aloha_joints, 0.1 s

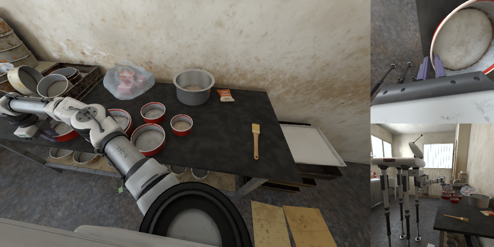R joints -49 94 -94 41 91 -90 -9, 500 657 824, 7 1 -100, 98 16 7, 13. Torso joints 540. Base. Head 8 50. Camera 246 11 1327, 64 9 -77, 14 -99 0
[-0.858, 1.636, -1.635, 0.712, 1.595, -1.568, -0.164, 0.12, 0.540, 0.000, 0.000, 0.000, 0.139, 0.872]

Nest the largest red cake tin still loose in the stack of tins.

[-0.858, 1.636, -1.635, 0.712, 1.595, -1.568, -0.164, 0.00, 0.540, 0.000, 0.000, 0.000, 0.139, 0.871]
